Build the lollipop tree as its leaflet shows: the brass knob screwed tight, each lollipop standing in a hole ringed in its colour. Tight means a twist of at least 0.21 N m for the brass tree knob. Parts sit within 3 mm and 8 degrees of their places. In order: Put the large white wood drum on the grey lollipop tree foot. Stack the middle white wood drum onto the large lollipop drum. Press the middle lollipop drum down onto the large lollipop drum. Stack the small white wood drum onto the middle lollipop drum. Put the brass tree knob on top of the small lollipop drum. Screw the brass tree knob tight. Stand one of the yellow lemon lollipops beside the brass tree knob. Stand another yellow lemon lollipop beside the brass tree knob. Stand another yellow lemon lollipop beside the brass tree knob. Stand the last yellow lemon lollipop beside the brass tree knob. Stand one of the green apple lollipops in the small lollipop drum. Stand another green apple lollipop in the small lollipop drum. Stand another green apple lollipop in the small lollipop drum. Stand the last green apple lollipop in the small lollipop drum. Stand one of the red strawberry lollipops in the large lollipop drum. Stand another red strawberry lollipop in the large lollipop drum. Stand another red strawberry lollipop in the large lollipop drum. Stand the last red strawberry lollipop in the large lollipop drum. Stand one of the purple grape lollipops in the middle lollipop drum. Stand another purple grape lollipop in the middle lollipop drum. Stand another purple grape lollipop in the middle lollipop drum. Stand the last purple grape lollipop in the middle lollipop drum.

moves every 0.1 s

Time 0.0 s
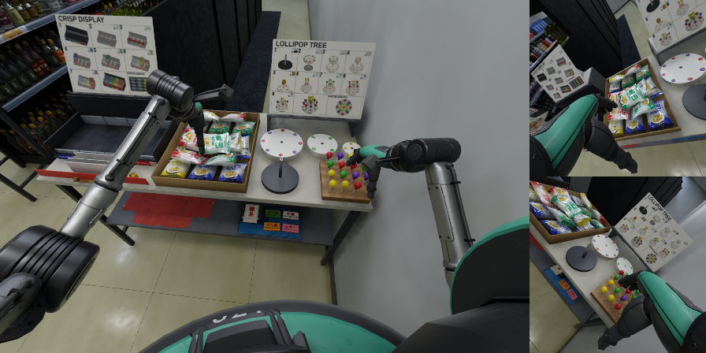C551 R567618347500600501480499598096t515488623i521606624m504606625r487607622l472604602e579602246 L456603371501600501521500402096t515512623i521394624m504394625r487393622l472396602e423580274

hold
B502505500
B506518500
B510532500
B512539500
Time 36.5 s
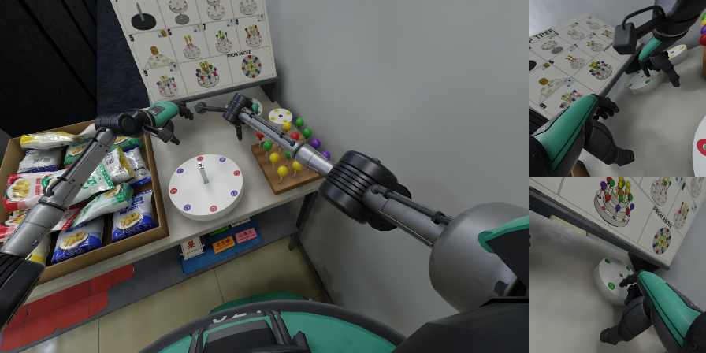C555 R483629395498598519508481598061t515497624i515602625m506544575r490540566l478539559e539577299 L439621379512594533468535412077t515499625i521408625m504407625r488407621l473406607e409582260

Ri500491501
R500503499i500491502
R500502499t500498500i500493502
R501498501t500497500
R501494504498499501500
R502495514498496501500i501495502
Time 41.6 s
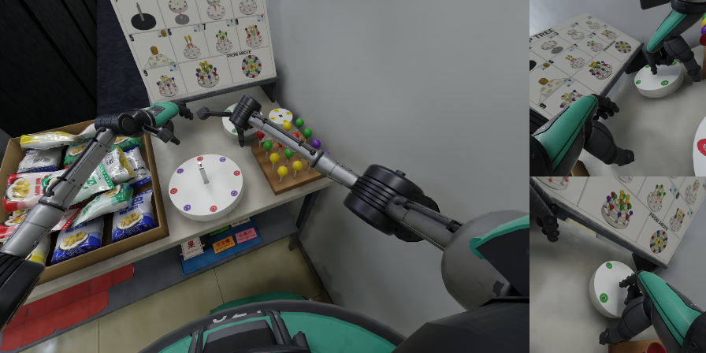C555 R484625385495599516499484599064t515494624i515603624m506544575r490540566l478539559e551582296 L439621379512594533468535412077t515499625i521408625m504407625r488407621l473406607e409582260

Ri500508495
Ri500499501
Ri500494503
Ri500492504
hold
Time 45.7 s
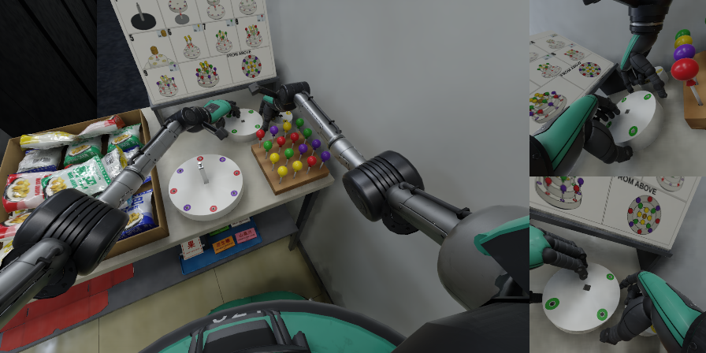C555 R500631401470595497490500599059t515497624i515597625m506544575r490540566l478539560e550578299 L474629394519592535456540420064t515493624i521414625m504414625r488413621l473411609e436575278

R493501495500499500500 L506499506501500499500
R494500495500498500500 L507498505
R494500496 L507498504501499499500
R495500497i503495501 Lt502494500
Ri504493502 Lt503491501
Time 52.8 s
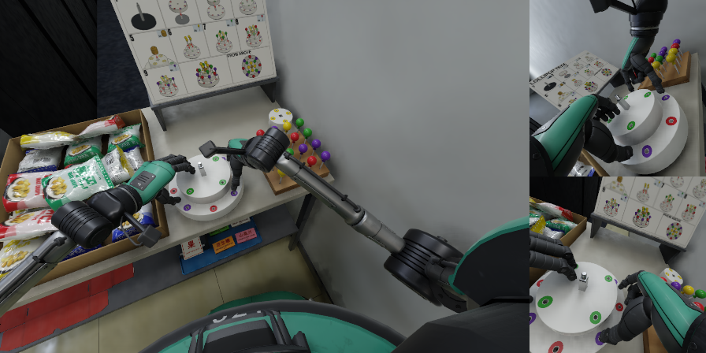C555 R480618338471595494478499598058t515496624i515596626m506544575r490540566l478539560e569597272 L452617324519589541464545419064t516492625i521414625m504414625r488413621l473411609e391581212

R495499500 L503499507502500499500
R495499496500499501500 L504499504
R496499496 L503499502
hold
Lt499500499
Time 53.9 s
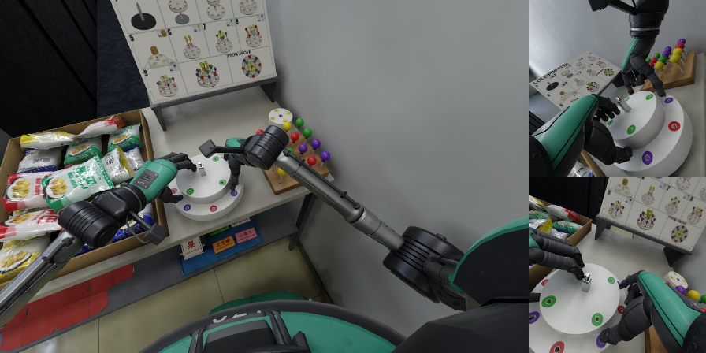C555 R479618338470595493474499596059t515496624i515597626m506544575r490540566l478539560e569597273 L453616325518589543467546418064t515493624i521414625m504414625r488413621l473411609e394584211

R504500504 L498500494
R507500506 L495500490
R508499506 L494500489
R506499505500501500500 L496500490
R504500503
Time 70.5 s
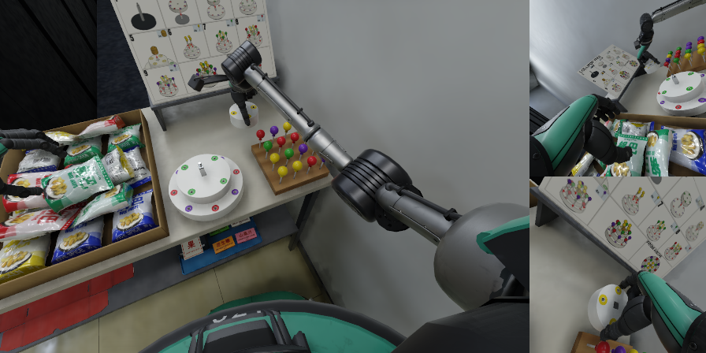C555 R485604382513599505476498597056t515498626i516593627m506545563r490542557l478541551e546578299 L398586311515592536465539415064t515493624i521414625m504414625r488413621l473411609e382554191

R477485453e503503498
R477485452499501500500e499502499
R477484452499501499500e494502498
R477485451e492500500
R477484451499501500500e491496502
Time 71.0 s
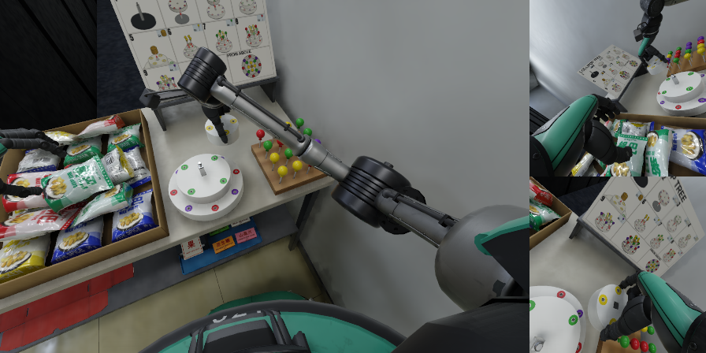C555 R473596356514599505478498598056t515498626i516593627m506545563r490542556l478542551e545579298 L398586311515592536465539415064t515493624i521414625m504414625r488413621l473411609e382554191

R478485453499502500500e487497499
R479486455
R481490458
R487501471
R493510486
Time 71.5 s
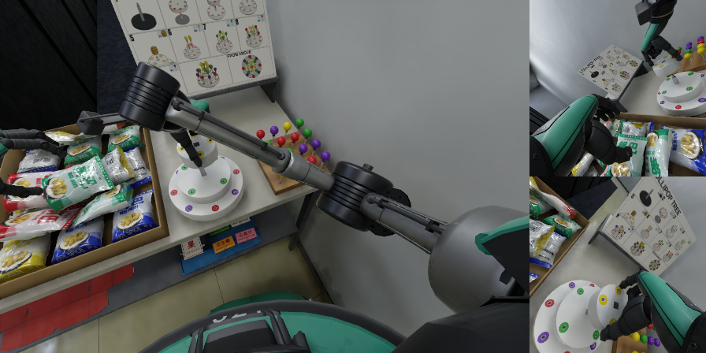C555 R463591335513599504480498598056t515498626i516593627m506545563r490542556l478542551e538580296 L398586311515592536465539415064t515493624i521414625m504414625r488413621l473411609e382554191

R498511496
hold
R500501500
hold
hold
hold
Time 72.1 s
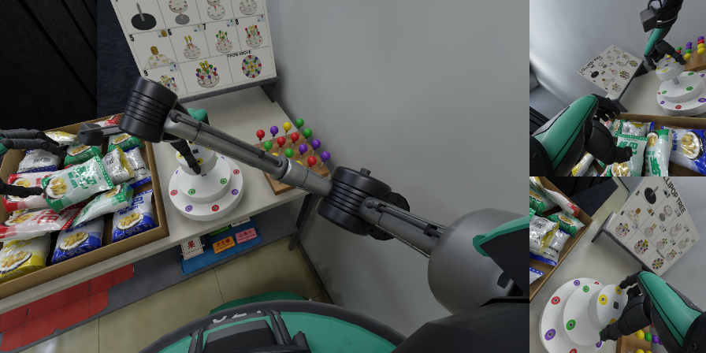C555 R462595334514599504480499598056t515498626i516593627m506545563r490542556l478542551e538581295 L398586311515592536465539415064t515493624i521414625m504414625r488413621l473411609e382554191

R500502500500500501500
R500506499501500501500
R501509499501500501500
R501510499
R500510500
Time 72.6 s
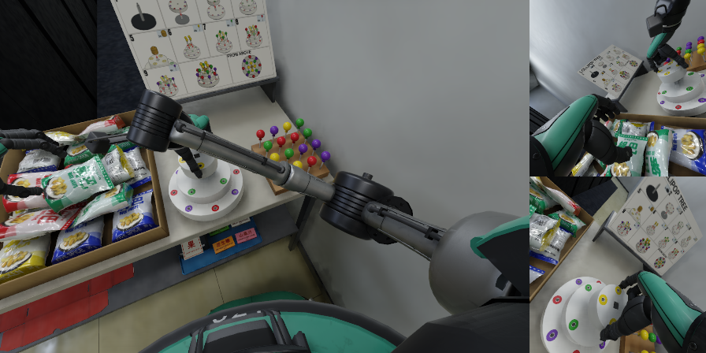C555 R462599334513599505480498598056t515498626i516593627m506545563r490542556l478542551e539583293 L398586311515592536465539415064t515493624i521414625m504414625r488413621l473411609e382554191

R500510500
R500513500
R500516500
R500515500
R501512500
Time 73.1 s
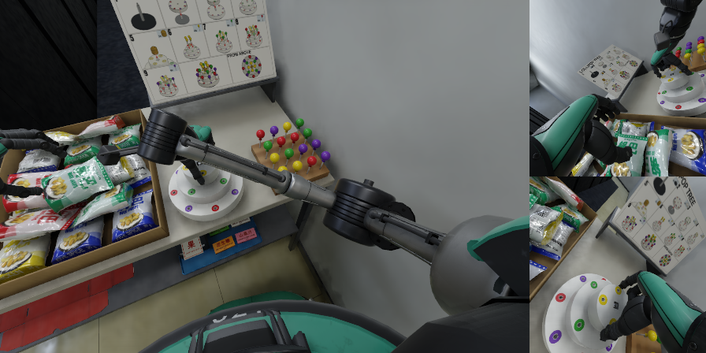C555 R462606334513599505480498598056t515498626i516593627m506545563r490542556l478542551e541585292 L398586311515592536465539415064t515493624i521414625m504414625r488413621l473411609e382554191

R500508500
R500505500t501521502i501476501r500501500
R500503500t500507501i500492501
Rt500499500i500501500r500499500
Rt500499500i500501500r500499500
Rt500499500i500501500
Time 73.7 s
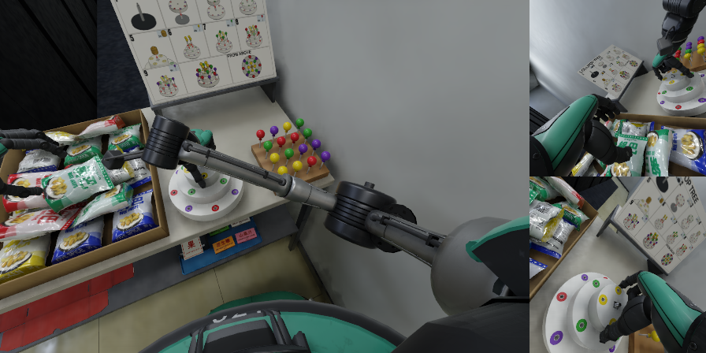C555 R462608334513599505480498598061t515495625i516596626m506545563r490542556l478542551e541586291 L398586311515592536465539415064t515493624i521414625m504414625r488413621l473411609e382554191

Rt500499500i500501500
Rt500497499i500506499m500500502r500500501l500499501
R500501500t500495499i500508498m500499505r500498503
Rt500495499i500507498m500500506r500499506l501498505
Rt500496499m500500506r500499504l501499504
Ri500502499m500500506r500500503l501498504
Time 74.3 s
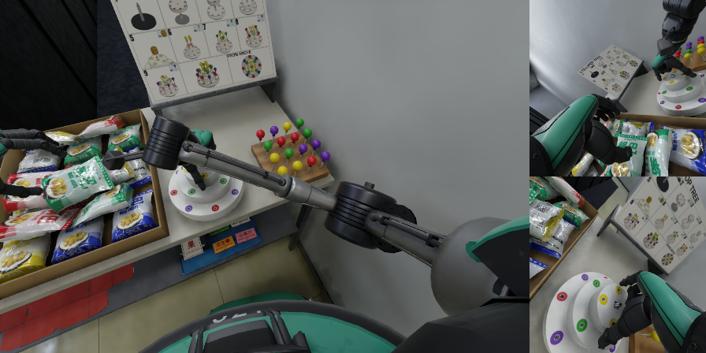C555 R462608334513599505480498598070t515489623i516604624m506544570r490540561l479540555e541586291 L398586311515592536465539415064t515493624i521414625m504414625r488413621l473411609e382554191

Rt500499500r500500502l500500504
R500496500m500499503r500500502l500500504e498501496 L500497500e504510502
R500488500r500500502e492501483 L499490499e512526504
R500481499r500500502e487498472 L499482499500500501500e519531508
R500480498r500500502e486494468 L500480499e520524511
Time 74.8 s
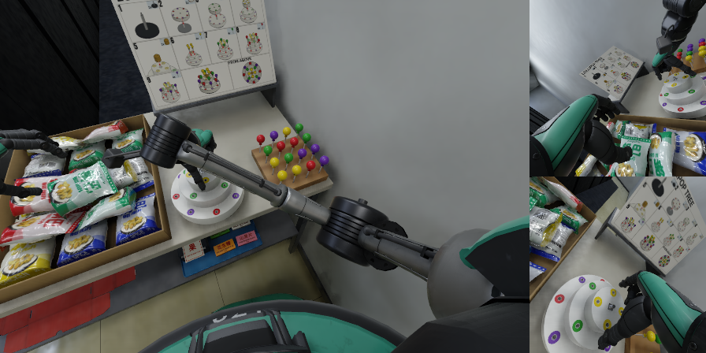C554 R462607335512599504480498598069t515488623i516602625m506543574r490540565l478539559e538591286 L398586313515592536465539415064t515493624i521414625m504414625r488413621l473411609e386567194

R500486499r500500502e486496469 L501485499e518518512
Re486502473 Le515517510
L500500501
hold
hold
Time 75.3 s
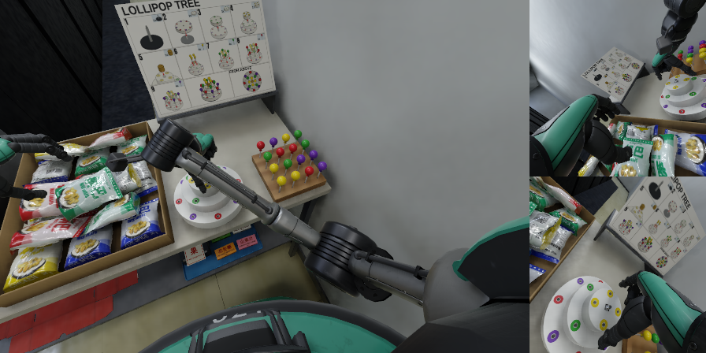C554 R462609336513599504480498598069t515488623i516602625m506543574r490540566l479539559e533594277 L398587314515592536465539415064t515493624i521414625m504414625r488413621l473411609e392577199

hold
hold
hold
B501503502
B501509508
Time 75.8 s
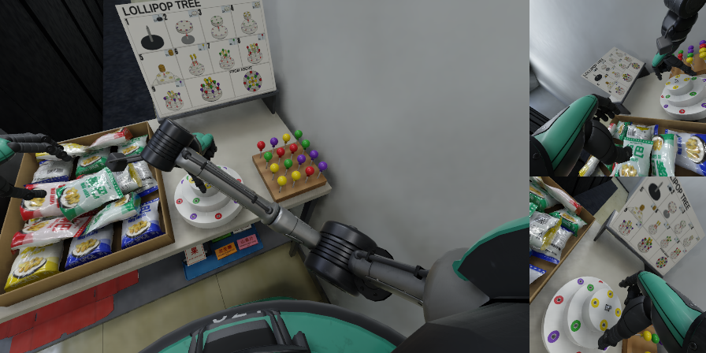C554 R461609336512599505480498598069t515488623i516602625m506543574r490540566l479539559e532594277 L397586314514592536465539415064t515493624i521414625m504414625r488413621l473411609e391577199

B502518516
L497501499500500499500 B503526524
B505534532
B505541538
B505547543
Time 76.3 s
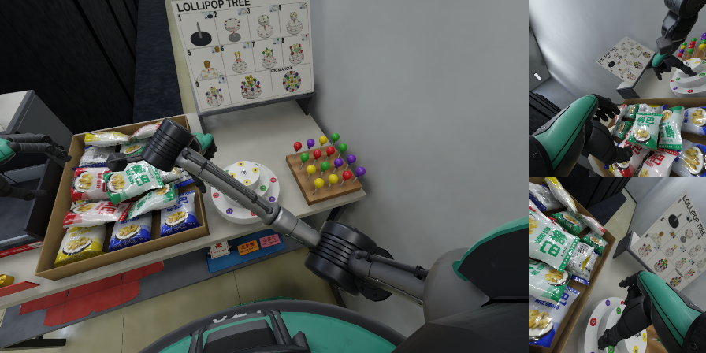C554 R462609336512599504480498598069t515488623i516602625m506543574r490540566l479539559e536594277 L398587314515592536465539415064t515493624i521414625m504414625r488413621l473411609e393577200

B505552548
B506555551
B506558553
B506559554
B506558553
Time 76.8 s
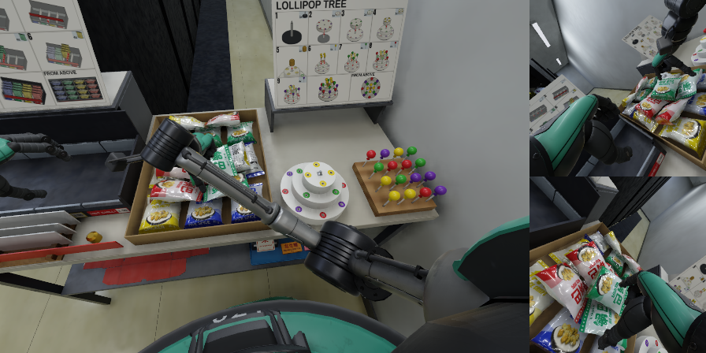C554 R462609336513599505480498598069t515488623i516602625m506543574r490540566l479539559e537594277 L398587314515592536465539415064t515493624i521414625m504414625r488413621l473411609e395577201

B506556552
B506553549
B505548544
B505542539
B504536533
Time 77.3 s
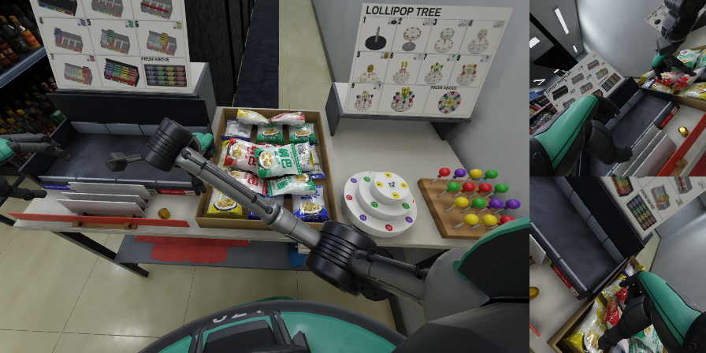C554 R462609336513599505480498598069t515488623i516602625m506543574r490540566l479539559e536594277 L398587314515592536465539415064t515493624i521414625m504414625r488413621l473411609e394577200

B504529526
B503520519
B502511511
hold
hold
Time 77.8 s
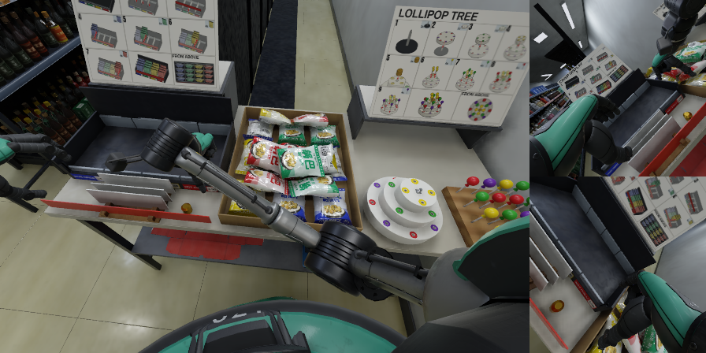C554 R462609336513599505480498598069t515488623i516602625m506543574r490540566l479539559e533594277 L398587314515592536465539415064t515493624i521414625m504414625r488413621l473411609e392577199

hold
hold
hold
hold
hold
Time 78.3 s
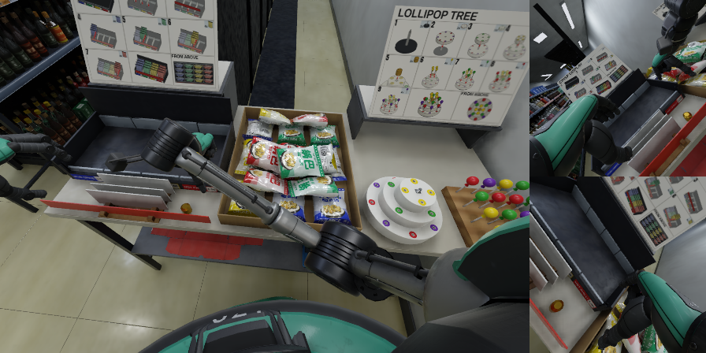C554 R462609336513599505480498598069t515488623i516602625m506543574r490540566l479539559e533594277 L398587314515592536465539415064t515493624i521414625m504414625r488413621l473411609e392577199

hold
hold
hold
hold
hold
hold
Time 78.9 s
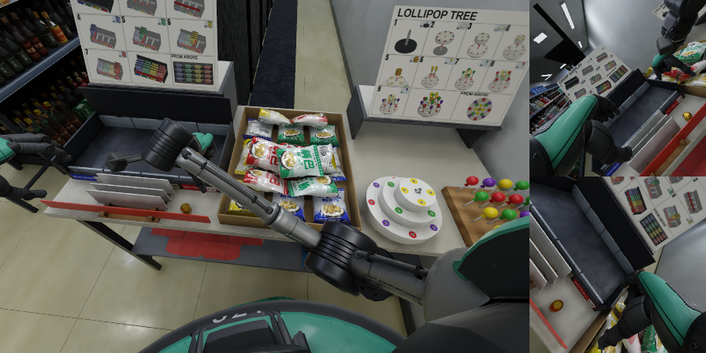C554 R462609336513599505480498598069t515488623i516602625m506543574r490540566l479539559e533594277 L398587314515592536465539415064t515493624i521414625m504414625r488413621l473411609e392577199

hold
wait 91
R500498500t500503501i499500500
R500489500t500510501i499495500e501496508
R499482499500499500500t500515501i500489500e503492516
R496492498499493501500t500513500i500489500e510493516
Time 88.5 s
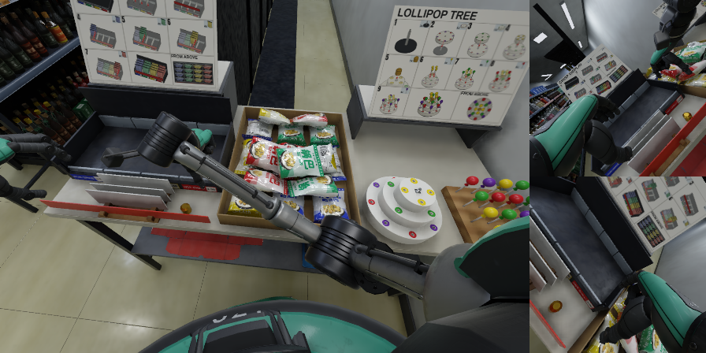C554 R462605336513599505479498598057t515498625i515595626m506543574r490540566l479539559e533592281 L398587314515592536465539415064t515493624i521414625m504414625r488413621l473411609e392577199

R493507496498486501500t500511500i500489500e516497512
R491516495498483502500t500512500i500488500e517501505
R490519494498482502500t500514500i500489500
R490520493498482502500t500502500i500500499
R490520494498482502500t500509499i500493499m500500499r500500499l500500499
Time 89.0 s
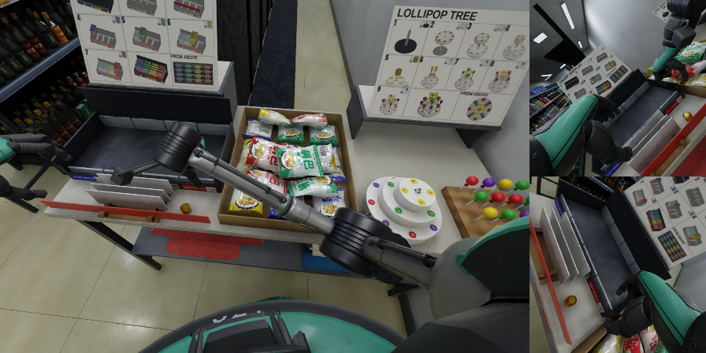C554 R457612334509599505452500588031t515515624i515580625m506543574r490540566l479539559e540593283 L398587314515592536465539415064t515493624i521414625m504414625r488413621l473411609e392577199

R490520494498482503500t500499500i500497500m500501500r499500500l501500500
R490521494498482503500t500503500i500495501
R490520494498482502500t500506500i500493500m501500500
R490520495498482502500t501518497i502483497m500500497r500500497l500500498
R490519495498482503500t500502500i500498500m500499500r501500500l500499500
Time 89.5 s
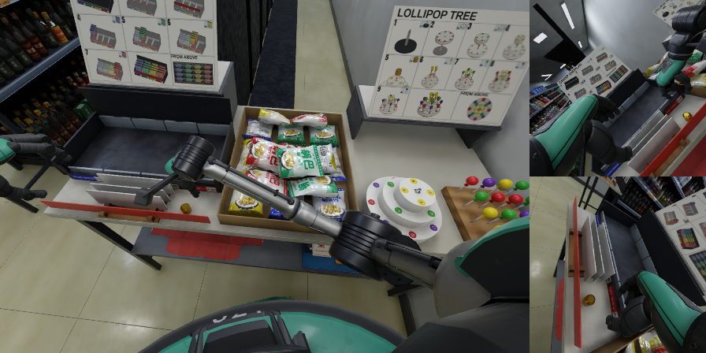C554 R451623331504600504426501568018t515523624i516569625m507544573r490540565l479539559e544594283 L398587314515592536465539415064t515493624i521414625m504414625r488413621l473411609e392577199

R490520494498482503500t500495501i500506501l500500501
R490520494498482502500i499510501m500500502r500500502
R490519495498482502500t500495500
R492516496499485502500
R494513497499489502500
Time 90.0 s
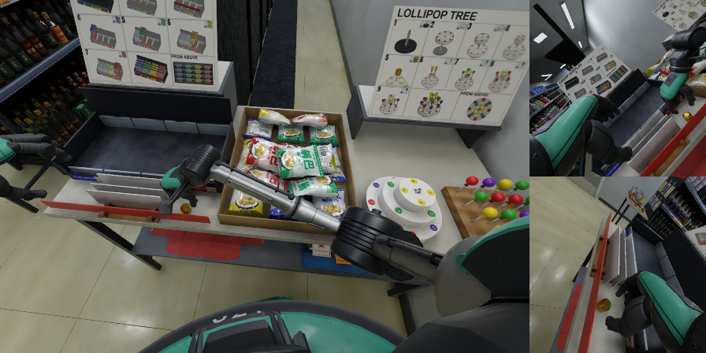C554 R445633328500600501409500541026t515518624i515575625m506543574r490540566l479539560e545593284 L398587314515592536465539415064t515493624i521414625m504414625r488413621l473411609e392577199

R497508498499494501500
hold
R500500500
R500500500
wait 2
R499508499
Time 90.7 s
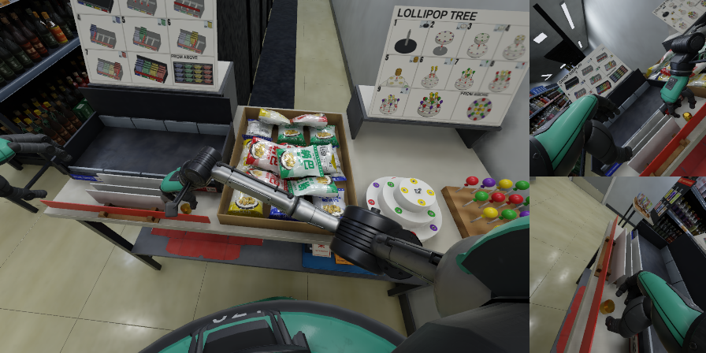C554 R445635327499600500407499536026t515518624i515575625m506544574r490540566l479539560e544592285 L398587314515592536465539415064t515493624i521414625m504414625r488413621l473411609e392577199

R499515499
R499516499
R499511500t500503500i500498500
R500507500t500508500i500493500
R500504500t500512500i500489500
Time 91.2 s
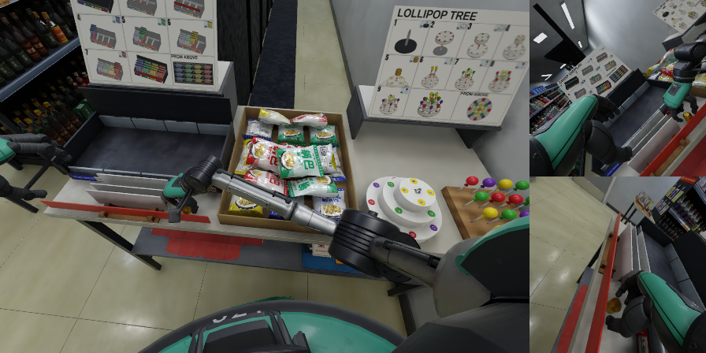C554 R444642327499600500407499536022t515521624i515573625m506544574r490540566l479539560e543593283 L398587314515592536465539415064t515493624i521414625m504414625r488413621l473411609e392577199

Rt500502500i500499500
Rt501511498i501489498m500500498r500500498l500500498
Rt502522493i503479493m500500497r500500497
Rt503530489i504471489m500500497r500500497l501500497
R501498500m500500497r500500497
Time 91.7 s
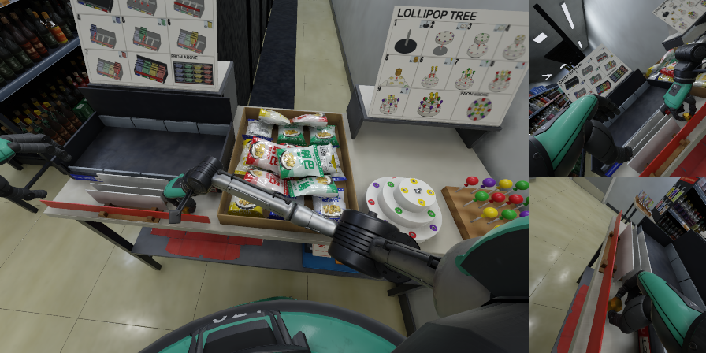C554 R444642327499600500407499536009t515530623i516565625m506544572r490540564l479539558e543593283 L398587314515592536465539415064t515493624i521414625m504414625r488413621l473411609e392577199

R501489500m500500497r500500497l501501497
R501478499i502473489m500500497r500500497
R504465496t505527490m500500497r500500497l500500498
R511459492t505526490i503474489m500500497r500501497l500500498
R523463484t504524491i505477491m500500497l500500498
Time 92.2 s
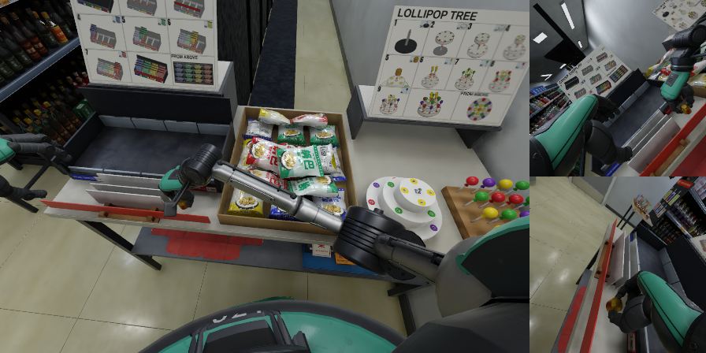C554 R446630325499600501407499537009t515530624i515565625m507544567r490540559l479540554e547593285 L398587314515592536465539415064t515493624i521414625m504414625r488413621l473411609e392577199

R533472475t503522492i504479492m500500497r500501498l500501498e534505496
R539479470t502520493i503480493r500501498l500501498e540505492
R540482469t502519494i501480493m500501498
R539484471i503481493r500501499
R535487473t502519494i503481494m500501499r499501499l500501499
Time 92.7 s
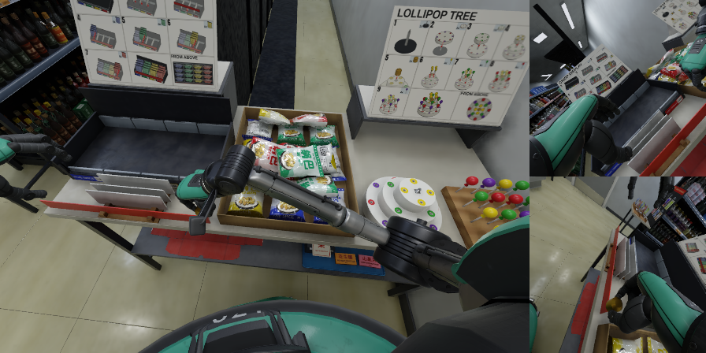C554 R465618311499600501407498537010t516530624i515565625m507544563r490541557l478541552e566595280 L398587314515592536465539415064t515493624i521414625m504414625r488413621l473411609e392577199

R527490479t502518494i503482494
R519493486r500501499
R511496492
hold
hold
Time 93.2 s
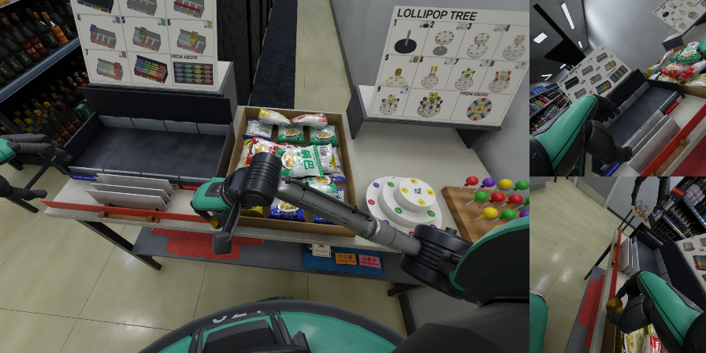C554 R474615304499600501407499536010t516530624i515565625m507545563r490543556l478542551e574595277 L398587314515592536465539415064t515493624i521414625m504414625r488413621l473411609e392577199

R500499500t502519494i503481494
hold
hold
R500499500 L500499500
R500495500e500496500 L500495500e502499501
R500488500t501518495i503482494e501488500 L500488500e504495503
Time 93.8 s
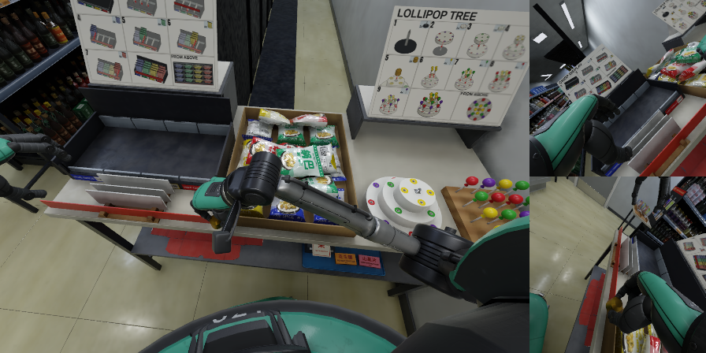C554 R474615304500600500407499536010t516530624i515565625m507545563r490543556l478542551e574595277 L398587314515592536465539415064t515493624i521414625m504414625r488413621l473411609e392578199

R500479500e501479499 L500480499e505488503
R500474500e501475499 L500474499e504483503
R500471500t501517494i503483494e500474500 L501471499e502480503
R500475500t502516495e501475500 L500475500e501480502
R500477500e501476499 L500478501e501480501
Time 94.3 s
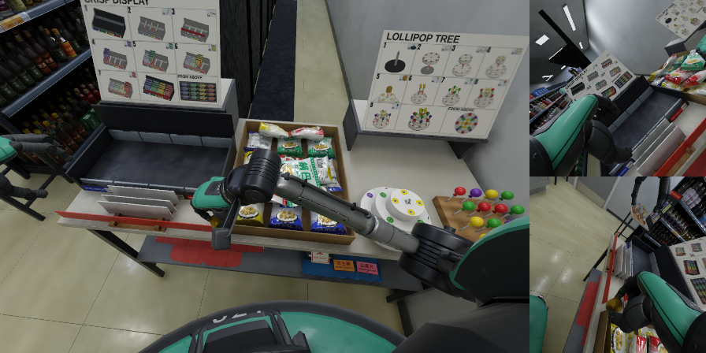C552 R473613307499600501407499536010t515530624i515565625m507545563r490543556l478542551e573594280 L397585317515592536465539415064t515493624i521414625m504414625r488413621l473411609e393581204

R500480500500500500500t502517495e502477498 L500480500e502481500
R500480500t502519494i503482494e501477498 L500480500e502481500
R501480500e501477498 L500480500e502481501
R500479500e501477499 L500479500e502481501
R500482500e501478498 L500482500e503482500
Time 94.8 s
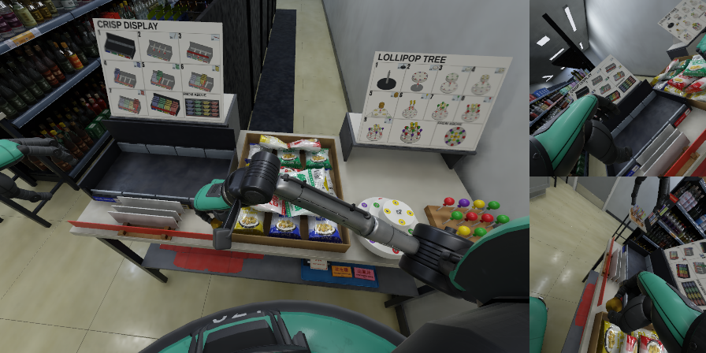C551 R473614309499600501407499536010t515530624i516565625m507545563r490543556l478542551e573594281 L397586319515592536465539415064t515493624i521414625m504414625r488413621l473411609e393583206

R500488500e502480497 L500489500e505485499
L500496500
hold
hold
hold
